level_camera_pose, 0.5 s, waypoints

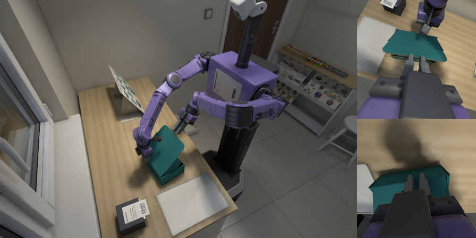R -166 913 635, 0 100 -1, -58 0 81, 18. L 8 765 721, -54 74 -39, -58 0 82, 18. Base. Camera 1746, 1 69 73, 100 -2 0
R458728409500600499442500581018 L502691430446574461442500582018 B500500500

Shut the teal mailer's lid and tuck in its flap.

R459730409500600500442500581018 L500694429446575461442500582018
